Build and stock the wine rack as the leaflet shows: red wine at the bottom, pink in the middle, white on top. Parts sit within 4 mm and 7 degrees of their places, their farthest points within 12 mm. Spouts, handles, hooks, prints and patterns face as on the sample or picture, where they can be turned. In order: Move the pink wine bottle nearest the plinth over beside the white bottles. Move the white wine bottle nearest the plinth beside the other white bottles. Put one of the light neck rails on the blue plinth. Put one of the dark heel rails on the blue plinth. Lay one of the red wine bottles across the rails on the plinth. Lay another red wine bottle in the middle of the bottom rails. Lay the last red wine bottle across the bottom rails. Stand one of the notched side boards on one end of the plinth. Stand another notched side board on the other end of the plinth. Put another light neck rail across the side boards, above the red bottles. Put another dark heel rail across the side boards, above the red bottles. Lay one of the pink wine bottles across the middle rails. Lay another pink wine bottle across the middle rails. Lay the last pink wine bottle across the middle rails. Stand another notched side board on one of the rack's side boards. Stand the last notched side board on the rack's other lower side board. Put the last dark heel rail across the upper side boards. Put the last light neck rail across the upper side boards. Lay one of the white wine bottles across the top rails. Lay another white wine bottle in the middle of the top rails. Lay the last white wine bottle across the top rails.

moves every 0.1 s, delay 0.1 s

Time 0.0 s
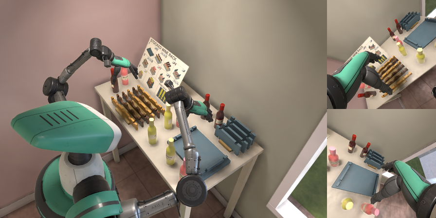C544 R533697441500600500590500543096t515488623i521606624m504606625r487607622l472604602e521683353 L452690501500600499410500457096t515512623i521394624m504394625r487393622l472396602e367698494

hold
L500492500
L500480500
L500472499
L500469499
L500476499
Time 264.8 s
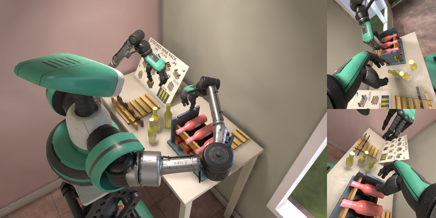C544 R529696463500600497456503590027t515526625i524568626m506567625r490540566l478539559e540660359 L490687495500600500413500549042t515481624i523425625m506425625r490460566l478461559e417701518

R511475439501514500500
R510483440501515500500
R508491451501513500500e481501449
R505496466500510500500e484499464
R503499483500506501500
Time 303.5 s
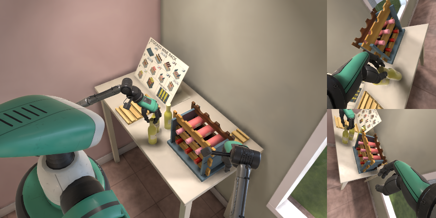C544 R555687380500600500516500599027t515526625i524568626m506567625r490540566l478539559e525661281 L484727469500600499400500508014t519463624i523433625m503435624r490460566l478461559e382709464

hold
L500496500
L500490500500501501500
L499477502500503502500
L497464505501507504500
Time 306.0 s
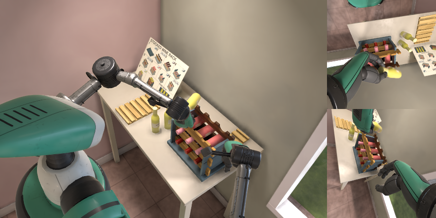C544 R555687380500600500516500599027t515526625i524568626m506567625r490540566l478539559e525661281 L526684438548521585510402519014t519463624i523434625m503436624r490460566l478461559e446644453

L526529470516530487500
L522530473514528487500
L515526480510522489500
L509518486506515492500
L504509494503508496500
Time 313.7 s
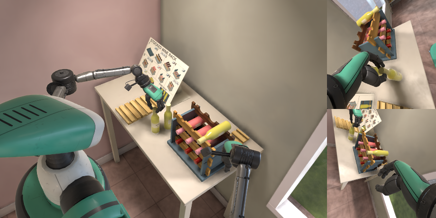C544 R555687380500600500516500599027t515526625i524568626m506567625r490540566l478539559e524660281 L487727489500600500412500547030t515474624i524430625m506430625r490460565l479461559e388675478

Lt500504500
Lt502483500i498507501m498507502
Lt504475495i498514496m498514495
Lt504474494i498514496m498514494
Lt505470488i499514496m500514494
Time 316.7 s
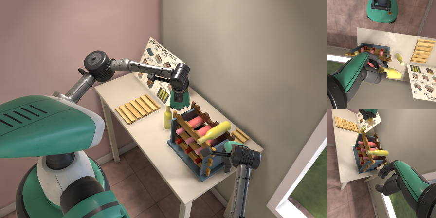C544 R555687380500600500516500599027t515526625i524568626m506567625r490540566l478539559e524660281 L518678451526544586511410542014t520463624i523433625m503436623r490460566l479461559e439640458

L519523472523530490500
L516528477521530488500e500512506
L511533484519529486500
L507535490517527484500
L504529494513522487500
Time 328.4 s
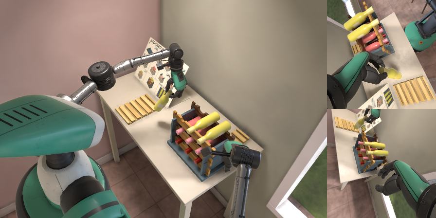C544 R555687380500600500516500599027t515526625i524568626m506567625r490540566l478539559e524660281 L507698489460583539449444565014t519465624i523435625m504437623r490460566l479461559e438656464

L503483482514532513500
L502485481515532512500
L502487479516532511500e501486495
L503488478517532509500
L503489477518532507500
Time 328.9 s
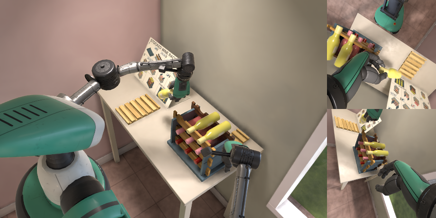C544 R555687380500600500516500599027t515526625i524568626m506567625r490540566l478539559e524660281 L510689480483557580505419559014t519465624i523435625m504437623r490460566l479461559e441650460

L503491476519532506500e491481500
L502494476519531504500e489478500
L502496475519531502500
L503499474520531499500
L504501474520532497500
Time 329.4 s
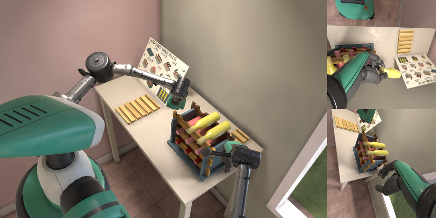C544 R555687380500600500516500599027t515526625i524568626m506567625r490540566l478539559e524660281 L513686469526530592530407522014t519465624i524435625m504437623r490460566l479461559e436642461

L504506474520531495500
L504511474519530494500
L504518476517528492500
L504523479515525491500
L503523485511519493500
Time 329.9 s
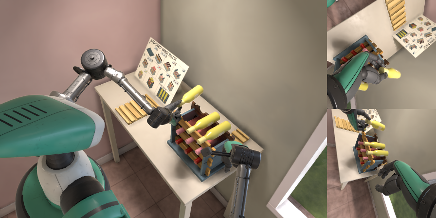C544 R555687380500600500516500599027t515526625i524568626m506567625r490540566l478539559e524660281 L517692456570498571519404478014t519465624i524435625m503437623r490460566l479461559e432642464

L502518491507512495500
L500510496
hold
L500499500501500499500
hold
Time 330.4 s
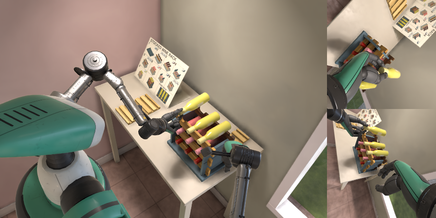C544 R555687380500600500516500599027t515526625i524568626m506567625r490540566l478539559e524660281 L517697453577491563512405471014t519465624i524435625m503437623r490460566l479461559e432644465

L500499500
L500500500
L500504501500501500500
L500510502500503501500
L500517503501504502500
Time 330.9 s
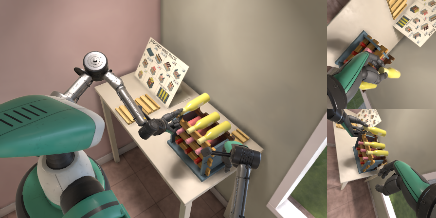C544 R555687380500600500516500599027t515526625i524568626m506567625r490540566l478539559e524660281 L518700453579492561513405470014t519465624i524435625m503437623r490460566l479461559e432645466

L500523504501505503500
L500523503500505503500
L500521502500504502500
L500517501
L500513500
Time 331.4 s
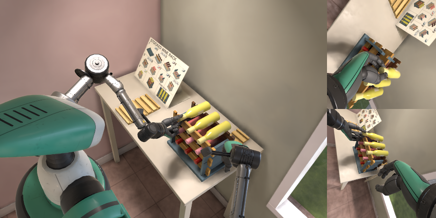C544 R555687380500600500516500599027t515526625i524568626m506567625r490540566l478539559e524660281 L518711454583495556515406469014t519465624i524435625m503437623r490460566l479461559e432650467

L500508500
L500505499
hold
hold
L500500498t500478491i498511496m501510495
L500500496t500492498i499504499m500503499
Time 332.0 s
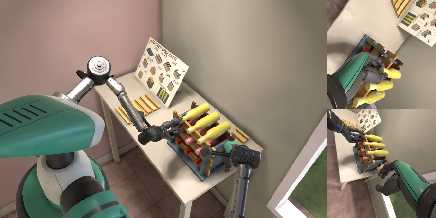C544 R555687380500600500516500599027t515526625i524568626m506567625r490540566l478539559e524660281 L518713454583494556514406469014t519465624i524435625m504437623r490460566l479461559e433651467

Lt500501500i500499500m500499500
Lt500501500i500499500
L499500499t499502500i500499500m500498500
Lt499502500i500498500m500497500
Lt498507500i500495500m500493501
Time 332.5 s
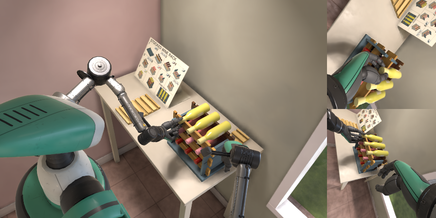C544 R555687380500600500516500599027t515526625i524568626m506567625r490540566l478539559e524660281 L518713453583494556514406469020t520468625i524432625m503435623r490460566l479461559e433651467

Lt497515499i500488500m501488502
Lt497512500i500490501m502490502
Lt497507499i500495500m502495501
L499500500t498502500m502499501
L496500498t499507500i500496500m501494500
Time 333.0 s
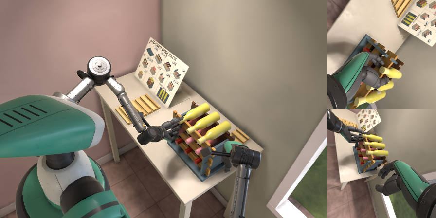C544 R555687380500600500516500599027t515526625i524568626m506567625r490540566l478539559e524660281 L518713453583494556514406469043t516481624i524422625m506424625r490460566l479461559e433651467

L492499495t499509500i500494500m501493500
L484497490
L477494485i500498500m500497500
L470489480
L466484477
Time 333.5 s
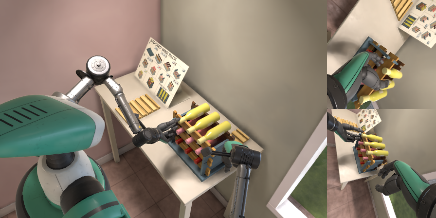C544 R555687380500600500516500599027t515526625i524568626m506567625r490540566l478539559e524660281 L508711447583495555514406469058t515490624i524417625m506417625r490460566l479461559e431650467

L463482475
L464481476
L472484481
L481489488
L491495494
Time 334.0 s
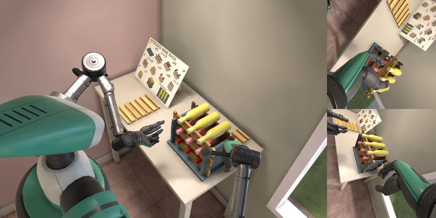C544 R555687380500600500516500599027t515526625i524568626m506567625r490540566l478539559e524660281 L493703437583495555515406469058t515490624i524417625m506417625r490460566l479461559e429647468

hold
hold
hold
L499494500496498503500t500496500i500503500m500503500
L498488501492496507500t500491500i500509500m500508500
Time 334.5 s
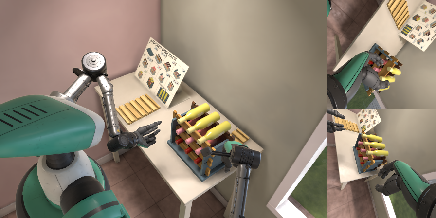C544 R555687380500600500516500599027t515526625i524568626m506567625r490540566l478539559e524660281 L492703436583495556515406470058t515490624i524417625m506417625r490460566l479461559e429647468

L496480503485492512500t500487500i500512500m500512500
L493475505479489515500t500488500i500512500m500512500
L491473506474487517500t500498500i500501500m500501500e474492507
L489475508473486518500t501487497i499507498m500506498r500500498l500500499e477494506
L488481508472485517500t500499500i500503500m500503500r499500500l501500500
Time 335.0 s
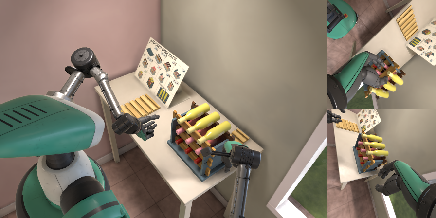C544 R555687380500600500516500599027t515526625i524568626m506567625r490540566l478539559e524660281 L489693438569533564539408506034t515477624i524428625m506428625r490460566l479461559e417643471

L488486509474485516500t500498500r500500501
L491492508480488512500t500496500i500502500m500502500r500500501
L494495507486492508500t502480494i499509498m500509497r500499498l500500498
L496498503493496504500t500499500i500501500m500501500r499500500l499500500
L498499501t499506501i500498501m500498501r500500501l500500501
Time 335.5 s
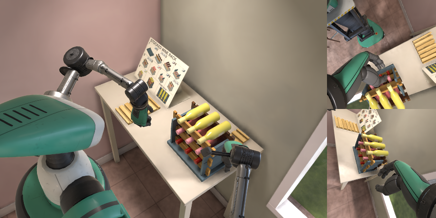C544 R555687380500600500516500599027t515526625i524568626m506567625r490540566l478539559e524660281 L483689442545569557552428546009t516461621i523438624m506438623r490459565l479461558e412645473

hold
hold
Lt500502501 B501501499
B502504493
B505509482
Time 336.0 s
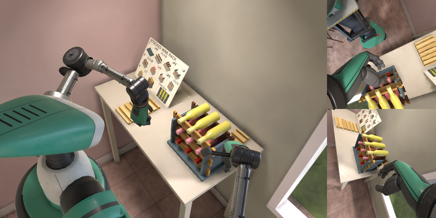C544 R555687380500600500516500599027t515526625i524568626m506567625r490540566l478539559e524660281 L483689442545568557552428545026t515474624i523433625m506433625r490460566l479461560e413645474

B509516468
B513523454
B516529442
B519533433
B522535427
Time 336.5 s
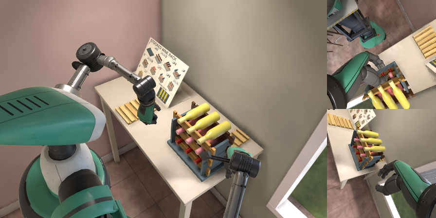C544 R556687372500600501531500595027t515526625i524568626m506567625r490540566l478539559e509660279 L494689444553568550558428537026t515474624i523433625m506433625r490460566l479461560e432645488

B523537422
B524538420
B523538420
B522536424
B520534431
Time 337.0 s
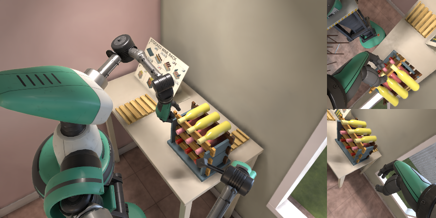C544 R555687357500600500558500582027t515526625i524568626m506567625r490540566l478539559e484660281 L517689444566568531567428518026t515474625i523433625m506433625r490460566l479461560e467645503

B517530440
B514525450
B511518461
B507512475
B503505489
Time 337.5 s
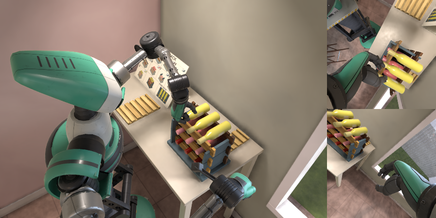C544 R552687350500600500570500571027t515526625i524568626m506567625r490540566l478539559e470660285 L529689441570569521569428508026t515474625i523433625m506433625r490460566l479461560e490645507

hold
hold
hold
hold
hold
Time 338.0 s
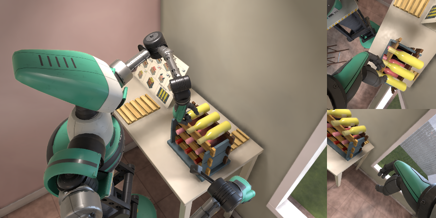C544 R552687348500600501571500571027t515526625i524568626m506567625r490540566l478539559e469660285 L529689440570568520569428507026t515474625i523433625m506433625r490460566l479461560e490645507

hold
hold
hold
L500500502498498504500
L501501505496495509500
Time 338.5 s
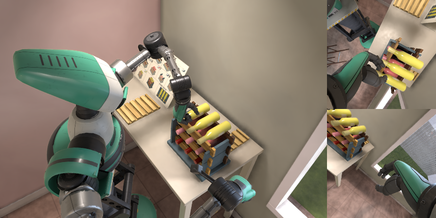C544 R552687348500600501571500571027t515526625i524568626m506567625r490540566l478539559e469660285 L529689441569570520570429508026t515474625i523433625m506433625r490460566l479461560e490645508

L501504510492490517500
L501507514488487523500
L500511516485484527500
L499515516484483528500
L499520515484483528500e494519511
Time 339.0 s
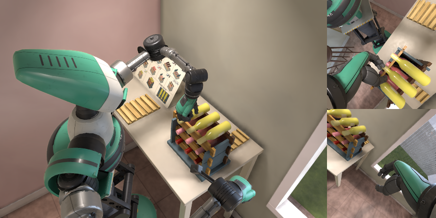C544 R552687349500600501571500571027t515526625i524568626m506567625r490540566l478539559e469660285 L528693446537592516585460534026t515474625i523433625m506433625r490460566l479461560e489653512

L499523513485484526500
L500521508488488520500
L500515505492492513500
L500508502496496506500
hold
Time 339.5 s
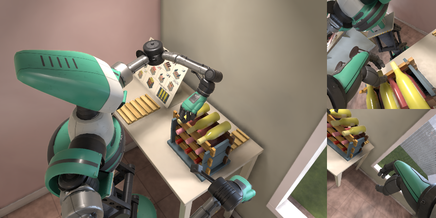C544 R552687349500600501571500571027t515526625i524568626m506567625r490540566l478539559e469661285 L527703450500600499582500557026t515474625i523433625m506433625r490460566l479461560e487661515

hold
hold
L500504500501500500500t500496500i500503500m500502500
L501509500501499500500i500504500m500504500
L501514499501499500500t500498500i500501500m500502500
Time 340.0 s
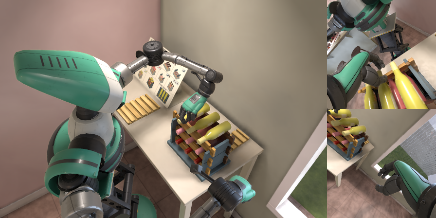C544 R552687349500600501571500571027t515526625i524568626m506567625r490540566l478539559e469661285 L527705450500600500581500558022t515471625i523435625m506434625r490460566l479461560e487661515

L501517499501499500500t501491498i500504499m500504499r500500499l500500499
L501518500t500499500i500501500m500501500
L501516500t501494498i500504499m500502499
L500512500t501488496i499506498m500506498r500500497l500500498
L499509500t500502501i500499501m500500501r500500501l500500501
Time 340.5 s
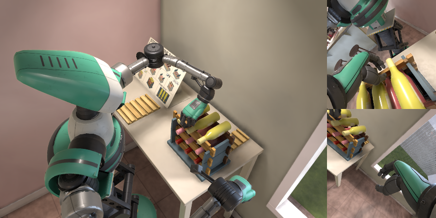C544 R552687349500600501571500571027t515526625i524568626m506567625r490540566l478539559e469661285 L527713450500600501581500559013t516466623i523439625m506437624r490460566l479461559e488664515

Lt499505502i501497501r500500501l500500501
Lt499507502
hold
Lt500501500
Lt500495500i500503500m500503500
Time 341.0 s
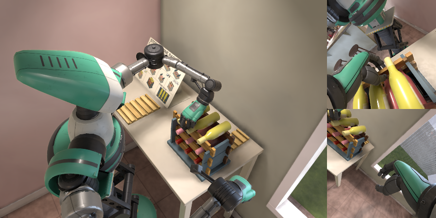C544 R552687349500600501571500571027t515526625i524568626m506567625r490540566l478539559e469661285 L527714450500600501581500559018t515470625i524437625m506437626r490460566l478461560e487665515

Lt500493500i500505500m500505500
Li500505500m500506500
L500500500t500494500i500505500m500506500
Lt500498499i499501500m500501499
Lt501488496i499505498m500505497r500500499l501500499
Lt503478491i498509496m499509494r500500497l501500497
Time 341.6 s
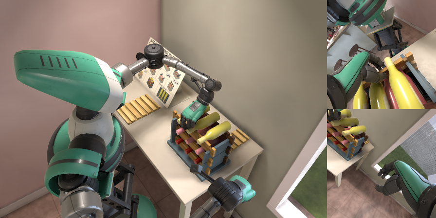C544 R552687349500600501571500571027t515526625i524568626m506567625r490540566l478539559e469661285 L527714450500600501581500559008t515464625i524442625m506442625r490460566l479461559e487665515

Lt504472487i498513494m499513493
Lt503473488r500500497
Li497513495r500500497l501500497
hold
Lr500500497
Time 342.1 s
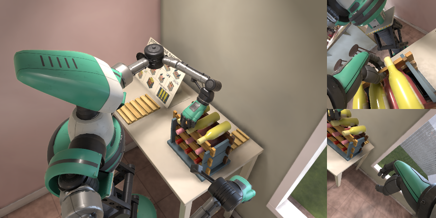C544 R552687349500600501571500571027t515526625i524568626m506567625r490540566l478539559e469661285 L527714450500600501581500559006t515463624i523442625m506442625r490460561l479461555e487665515

Lr500500497l500500498
hold
hold
Lr499499498l500499498
L500499499
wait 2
L499499501r500498499l500499499
L498499502
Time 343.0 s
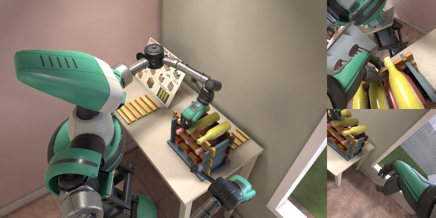C544 R552687349500600501571500571027t515526625i524568626m506567625r490540566l478539559e469661285 L527714450500600500581500559006t515463624i523442625m506442625r490459557l479460551e487665515

hold
L498499501
hold
hold
hold
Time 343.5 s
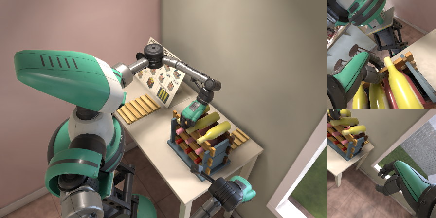C544 R552687349500600501571500571027t515526625i524568626m506567625r490540566l478539559e469661285 L527714451500600500581500559006t514463624i523442625m506442625r490458556l478459551e487665516

L499499499t503478491i498511496m499511495l500499500
Lt501490497i499505498m500505498
Lt500501500i500499500m500499500l500501500
L499499499t500501500l500501500
Lt500501500i500498500m500498500
L500499499t500501500i500497500m500498500
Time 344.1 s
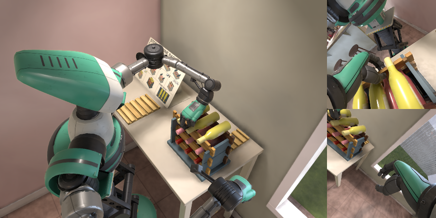C544 R552687349500600501571500571027t515526625i524568626m506567625r490540566l478539559e469661285 L527714450500600501581500559010t514466625i523441625m506441625r490457556l478459551e487665516

Lt500504499i500495500m500495500
Lt500509499i500492500m500493500r500501504l501502502
Lt501509499i500495500l501501505
Lt501502500i500499500m500499500r500502507
L500495500t501504500i501496500m500495500l501500503
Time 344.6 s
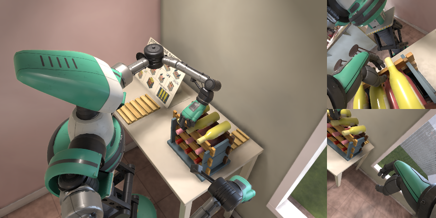C544 R552687349500600501571500571027t515526625i524568626m506567625r490540566l478539559e469661285 L527714450500600501581500559026t515474624i523434625m506434625r490459561l478461555e487665515

L500488500t500508500i501491500m500490500r500501505l500499503e498493501
L500476500t500514500i500485500m500485500r500500502l500500503e500489499
L499464501t500514500i500486500m500487500r500500502e501486498
L499455500e501485497
L499447500m500496500r500500501l501500501e502482495
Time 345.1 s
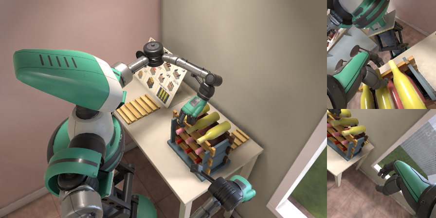C544 R552687349500600501571500571027t515526625i524568626m506567625r490540566l478539559e469661285 L527701450500600500581500559056t515488624i524418625m506418625r490460565l478460558e487660515

L500442500e502480494
L499444500e504482492
L500453500l500501501e503482492
L500467500
L499484500
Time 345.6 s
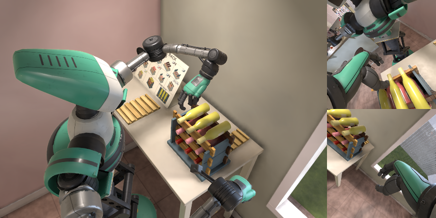C544 R552687349500600501571500571027t515526625i524568626m506567625r490540566l478539559e469661285 L527676450500600500581500559059t515490624i524417625m506417625r490460566l479461560e488651512

L500492500
hold
hold
hold
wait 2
L500501500
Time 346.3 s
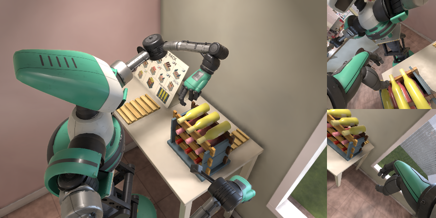C544 R552687349500600501571500571027t515526625i524568626m506567625r490540566l478539559e469660285 L527674450500600500581500559059t515490624i524417625m506417625r490460566l479461560e489650511

hold
hold
hold
hold
hold
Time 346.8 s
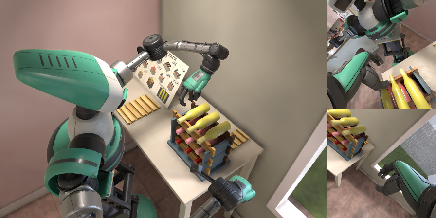C544 R552687349500600501571500571027t515526625i524568626m506567625r490540566l478539559e469660285 L527674450500600500581500559059t515490624i524417625m506417625r490460566l479461560e489650511

hold
hold
hold
hold
hold
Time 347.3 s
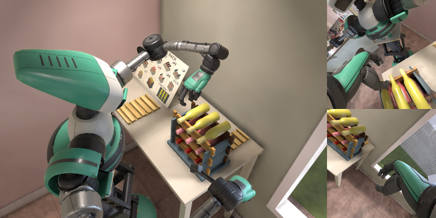C544 R552687349500600501571500571027t515526625i524568626m506567625r490540566l478539559e469660285 L527674450500600500581500559059t515490624i524417625m506417625r490460566l479461560e489650511

done
